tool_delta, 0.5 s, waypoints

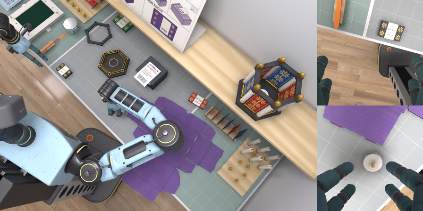R -189 1080 310, -1 100 0, -15 0 -99, 44, tips 19 -30 131, 19 30 131, -19 30 131, -19 -30 131. L -572 964 517, 0 100 0, 87 0 -50, 112, tips 19 66 131, 19 -66 131, -19 -66 131, -19 66 131. Base. Camera 1154, 0 96 28, 100 0 0

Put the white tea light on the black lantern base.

R512504503500501497499t500501500i500500500m500501500r500500500 L500500500500500500500 B500500500
